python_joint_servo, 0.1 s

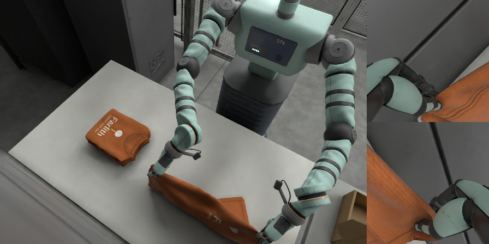R joints 79 16 -52 42 37 -79 64, 727 -134 183, 19 -41 -89, 98 -1 21, 0, tips 13 31 104, 18 40 105, 4 40 105. L joints 64 37 -24 54 70 -62 21, 727 263 209, 21 -15 -97, -96 15 -24, 0, tips 12 -30 105, 18 -41 105, 2 -43 107. Torso joints 292. Base. Camera 948 108 1028, -46 -27 -85, -52 85 2
right.servo_j([1.373, 0.286, -0.910, 0.736, 0.654, -1.387, 1.110])
right.gripper.move(0.000)
right.move_thumb(0.013, 0.031, 0.104)
right.move_index(0.018, 0.040, 0.105)
right.move_middle(0.004, 0.040, 0.105)
left.servo_j([1.110, 0.648, -0.414, 0.941, 1.215, -1.088, 0.370])
left.gripper.move(0.000)
left.move_thumb(0.012, -0.030, 0.105)
left.move_index(0.018, -0.041, 0.105)
left.move_middle(0.002, -0.043, 0.107)
torso.move(0.292)
base.move(0.000, 0.000, 0.000)

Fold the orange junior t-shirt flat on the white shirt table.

right.servo_j([1.344, 0.303, -0.908, 0.796, 0.649, -1.420, 1.137])
right.gripper.move(0.001)
right.move_thumb(0.019, 0.069, 0.081)
right.move_index(0.013, 0.014, 0.088)
right.move_middle(0.005, 0.027, 0.097)
left.servo_j([1.076, 0.657, -0.415, 0.986, 1.205, -1.086, 0.391])
left.move_thumb(0.018, -0.072, 0.080)
left.move_index(0.014, -0.015, 0.089)
left.move_middle(0.005, -0.027, 0.096)
